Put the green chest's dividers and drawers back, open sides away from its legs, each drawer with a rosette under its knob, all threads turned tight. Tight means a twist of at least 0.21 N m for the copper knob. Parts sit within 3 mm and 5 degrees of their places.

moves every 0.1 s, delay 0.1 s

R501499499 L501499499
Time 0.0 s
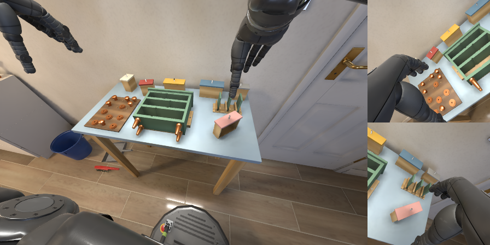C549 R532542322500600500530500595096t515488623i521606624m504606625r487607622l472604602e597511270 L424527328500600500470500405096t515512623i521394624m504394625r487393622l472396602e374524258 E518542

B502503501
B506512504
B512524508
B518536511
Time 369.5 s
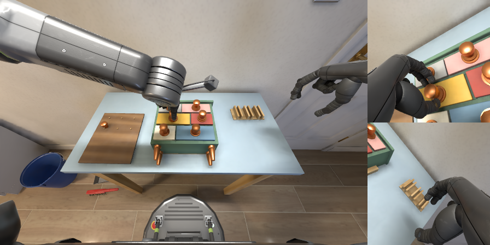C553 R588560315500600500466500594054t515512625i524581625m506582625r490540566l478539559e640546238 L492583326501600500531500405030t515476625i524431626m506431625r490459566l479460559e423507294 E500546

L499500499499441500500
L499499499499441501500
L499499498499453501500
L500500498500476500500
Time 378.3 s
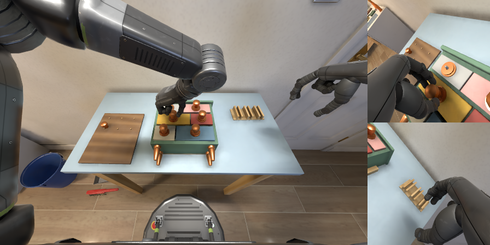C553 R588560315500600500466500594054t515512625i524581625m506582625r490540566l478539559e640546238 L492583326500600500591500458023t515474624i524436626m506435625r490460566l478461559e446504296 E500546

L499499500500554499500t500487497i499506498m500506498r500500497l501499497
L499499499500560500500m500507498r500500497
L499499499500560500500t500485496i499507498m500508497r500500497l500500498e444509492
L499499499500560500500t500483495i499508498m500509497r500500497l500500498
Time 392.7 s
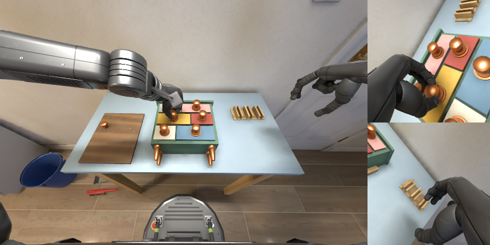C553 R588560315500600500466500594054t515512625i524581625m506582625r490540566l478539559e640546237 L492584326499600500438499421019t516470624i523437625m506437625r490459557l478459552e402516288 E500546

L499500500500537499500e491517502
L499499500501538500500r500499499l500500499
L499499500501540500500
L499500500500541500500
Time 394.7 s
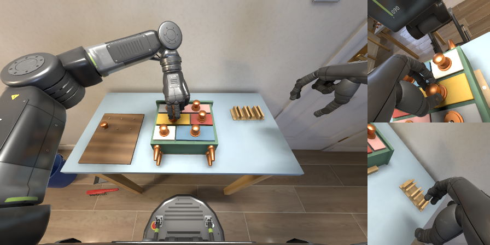C553 R588560314500600500466500594054t515512625i524581625m506582625r490540566l478539559e640546237 L492584326500600500478500598016t523469624i525436625m505440624r490457556l478458551e428541308 E500546

Lt492480493i498511496m501508496
Lt498497499i500502499m500502499
Lt500501500i500499500m500499500
Lt499501500i500499500m500498500
Lt499501500i500498500m500497500
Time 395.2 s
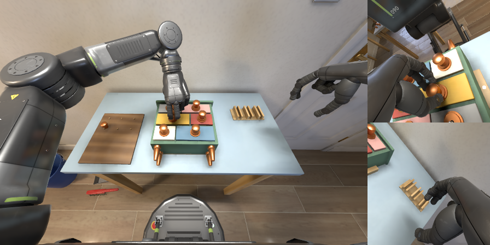C553 R588560315500600500466500594054t515512625i524581625m506582625r490540566l478539559e640546237 L492584326500600500479500598019t524471624i525435625m504440624r490457556l478458551e428541308 E500546

Lt499501500i500497500m500498500
L499496500t496507500i500493500m500491500r500502502l500501502
L499488500t493509500i499494500m501490500r500503504l500501503e502490499
L499480499500499500500t493507500r500502507l501502506
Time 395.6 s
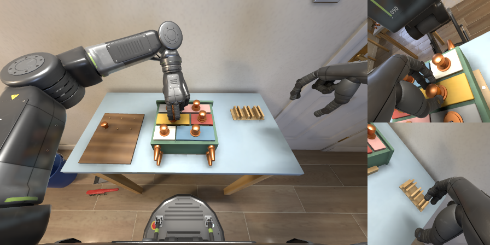C553 R588560315500600500466500594054t515512625i524581625m506582625r490540566l478539559e640546237 L492584326500600500479500598026t523474624i525431625m504435625r490457556l478459551e428541308 E500546

L497476499500497500500t495502500l501500504
L490479499500493500500r500500504l500500502
L479487501500485500500m501500500r500500502l500500502
L466495502500475500500r500500502
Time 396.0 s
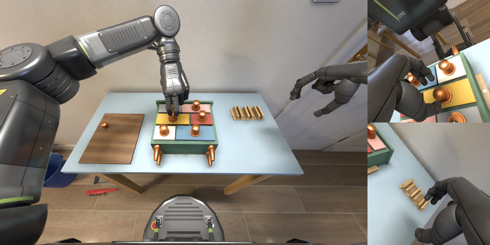C553 R588560315500600500466500594054t515512625i524581625m506582625r490540566l478539559e640546237 L489575326500600500472500596038t516480624i524427625m505427625r490460564l478460556e423536306 E500546

L452499503500464500500r500500502e438501475
L443501503500457500500l501500501e429501464
L440502503500454499500l501500501e430503456
L440503503500453499500e435505449
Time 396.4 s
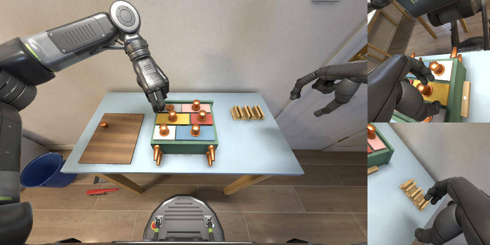C553 R588560314500600500466500594054t515512625i524581625m506582625r490540566l478539559e640546237 L473574327500600500434500575038t515480624i524427625m506427625r490460566l478460558e404536297 E500546

L440504504500453500500l500501501e444507447
L441507504500454500500e451509444
L441509504500455500500e459510444
L442513503500455500500e467511446
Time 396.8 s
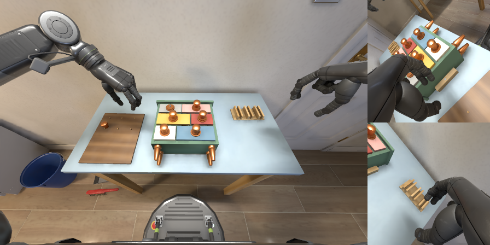C553 R588560315500600500466500594054t515512625i524581625m506582625r490540566l478539559e640546237 L449577329500600500402500518038t515480624i524427625m506427625r490460566l479461559e381539276 E500546

L443516504500456500500
L448520503500460500500
L456524503500465500500
L465527503500472500500
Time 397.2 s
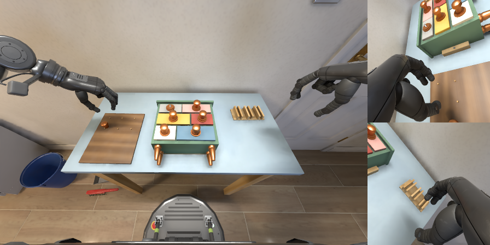C553 R588560315500600500466500594054t515512625i524581625m506582625r490540566l478539559e640546238 L426584330501600500409501458038t515480624i524427625m506427625r490460566l478461559e369545254 E500546

L474531502500479501500
L482532501500485501500
L490529501500492500500
L496521500500497500500
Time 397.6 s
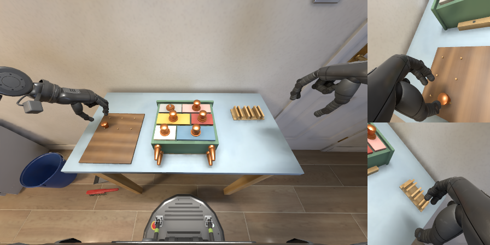C553 R588560315500600500466500594054t515512625i524581625m506582625r490540566l478539559e640546238 L414596331500600500428500431038t515480624i524427625m506427625r490460566l478461559e367549244 E500546

L499511500
hold
hold
hold
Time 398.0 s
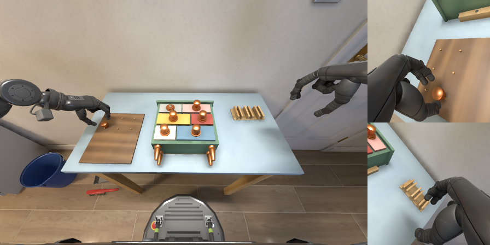C553 R588560315500600500466500594054t515512625i524581625m506582625r490540566l478539559e640546238 L413602331500600500430500429038t515480624i524427625m506427625r490460566l478461559e367550244 E500546

hold
hold
L501499501
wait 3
L500506500
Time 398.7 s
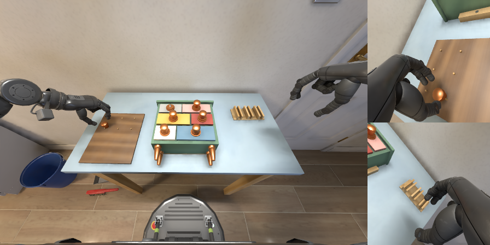C553 R588560315500600500466500594054t515512625i524581625m506582625r490540566l478539559e640546238 L414602331500600500430500429038t515480624i524427625m506427625r490460566l478461559e367550244 E500546

L500513500
L499517500
L499516500
L500510500
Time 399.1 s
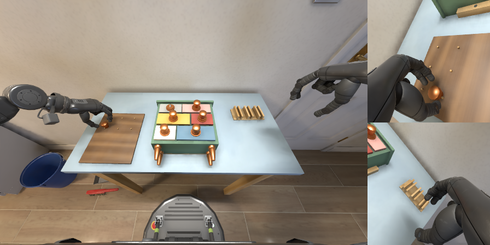C553 R588560315500600500466500594054t515512625i524581625m506582625r490540566l478539559e640546238 L413607331500600500430500429038t515480624i524427625m506427625r490460566l478461559e367550244 E500546

hold
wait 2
Lt500496500i500504500m500504500
hold
Lt500496500i500505500
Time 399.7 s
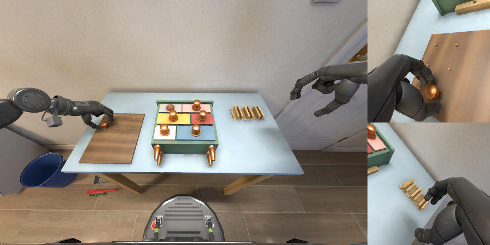C553 R588560315500600500466500594054t515512625i524581625m506582625r490540566l478539559e640546238 L414609331500600500430500429036t515479624i524428625m506428625r490460566l478461559e367551245 E500546

Lt499497500i500504500m500504500
Lt499497500i500504500
Lt500497500i500504500m500504500
Lt500496500i500505500m500504500
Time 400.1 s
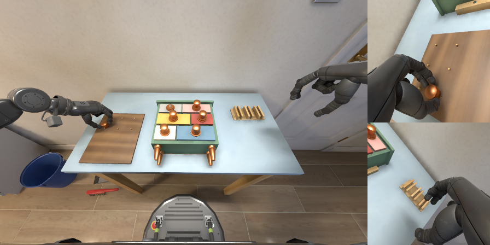C553 R588560315500600500466500594054t515512625i524581625m506582625r490540566l478539559e640546238 L414609331500600500430500429026t515475624i524434625m506433625r490460566l478461559e367551245 E500546

Lt500496500i500505500m500504501
Lt501500500i499500500m500499500
Lt501494498i499502499m500501499
Lt501488497i499504498m500503498r500500497l501499498
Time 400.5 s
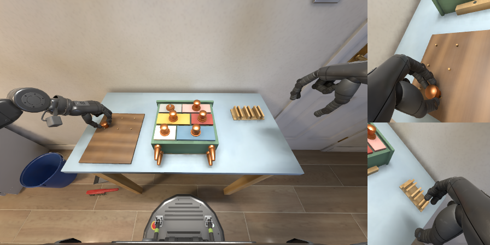C553 R588560315500600500466500594054t515512625i524581625m506582625r490540566l478539559e640546238 L414609331500600500430500429023t515474625i524437626m506436626r490460566l478461559e367551245 E500546

Lt501485496i499507498m500506498
L500496500t501487497r500500497l501499497
L500491500i499508498m500506498r500500497
L501481500r500500497l500500498
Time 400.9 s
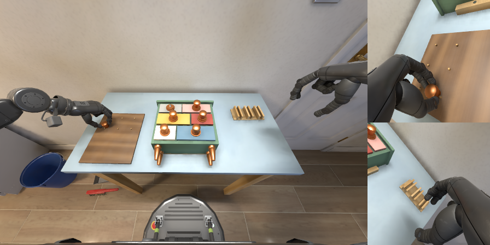C553 R588560315500600500466500594054t515512625i524581625m506582625r490540566l478539559e640546238 L414609331500600500430500429021t515471624i524436625m506435625r490460563l479460557e367551245 E500546

L503471500500498500500r500500497l500500498
L508462500500494500500r500500497l500500498
L513457501500490500500
L520459502500484500500r500499497l500499498e501489507
